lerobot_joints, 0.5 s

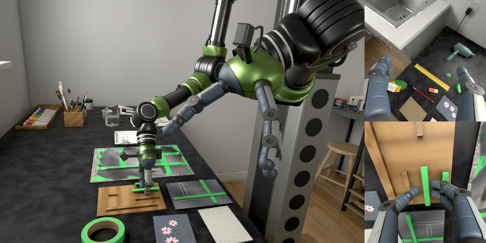R joints -29 1 71 42 -58 100, 397 25 26, 0 0 -100, 0 -100 0, 20, tips 0 -19 145, 12 18 147, -12 18 147. L joints 61 -15 134 55 -95 65, 376 479 367, 58 40 -71, 57 -82 0, 126, tips 0 75 145, 12 -74 147, -12 -74 147. Torso joints 761. Base. Camera 501 760 486, -26 -92 -29, -96 26 6
{"right_j1.pos": -28.9, "right_j2.pos": 1.3, "right_j3.pos": 71.1, "right_j4.pos": 41.8, "right_j5.pos": -58.1, "right_j6.pos": 100.4, "right_grip.pos": 16, "right_thumb_x.pos": 0.0, "right_thumb_y.pos": -19.2, "right_thumb_z.pos": 145.3, "right_index_x.pos": 11.5, "right_index_y.pos": 18.2, "right_index_z.pos": 146.6, "right_middle_x.pos": -11.5, "right_middle_y.pos": 18.3, "right_middle_z.pos": 146.7, "left_j1.pos": 61.1, "left_j2.pos": -14.8, "left_j3.pos": 134.2, "left_j4.pos": 55.1, "left_j5.pos": -95.1, "left_j6.pos": 64.7, "left_grip.pos": 100, "left_thumb_x.pos": 0.0, "left_thumb_y.pos": 75.2, "left_thumb_z.pos": 145.4, "left_index_x.pos": 11.5, "left_index_y.pos": -74.1, "left_index_z.pos": 146.5, "left_middle_x.pos": -11.5, "left_middle_y.pos": -74.1, "left_middle_z.pos": 146.5, "t1.pos": 760.6, "forward.pos": 0.0, "left.pos": 0.0, "turn_left.pos": 0.0}

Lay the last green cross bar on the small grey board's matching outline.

{"right_j1.pos": -28.9, "right_j2.pos": 1.2, "right_j3.pos": 71.3, "right_j4.pos": 41.7, "right_j5.pos": -58.1, "right_j6.pos": 100.5, "right_grip.pos": 5, "right_thumb_x.pos": 0.0, "right_thumb_y.pos": -11.7, "right_thumb_z.pos": 145.3, "right_index_x.pos": 11.5, "right_index_y.pos": 10.1, "right_index_z.pos": 146.7, "right_middle_x.pos": -11.5, "right_middle_y.pos": 10.2, "right_middle_z.pos": 146.7, "left_j1.pos": 61.1, "left_j2.pos": -14.8, "left_j3.pos": 134.2, "left_j4.pos": 55.1, "left_j5.pos": -95.1, "left_j6.pos": 64.7, "left_grip.pos": 100, "left_thumb_x.pos": 0.0, "left_thumb_y.pos": 75.2, "left_thumb_z.pos": 145.4, "left_index_x.pos": 11.5, "left_index_y.pos": -74.1, "left_index_z.pos": 146.5, "left_middle_x.pos": -11.5, "left_middle_y.pos": -74.1, "left_middle_z.pos": 146.5, "t1.pos": 760.6, "forward.pos": 0.0, "left.pos": 0.0, "turn_left.pos": 0.0}
